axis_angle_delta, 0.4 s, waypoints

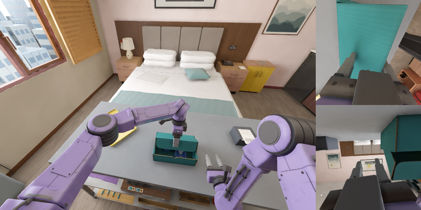R 486 -209 935, 96 5 -27, -9 99 -14, 36. L 540 -14 970, -15 0 -99, -99 -5 15, 69. Base. Camera 133 14 1551, 76 14 -64, 18 -98 0

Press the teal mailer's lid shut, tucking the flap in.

right position: 2.9 -6.5 1.3; rotation: -0.93 -0.23 0.28 20.6
left position: -1.2 0.1 -2.6; rotation: 0.05 -1.00 0.00 13.7; gripper: 6.6
base: 0.0 0.0 0.0
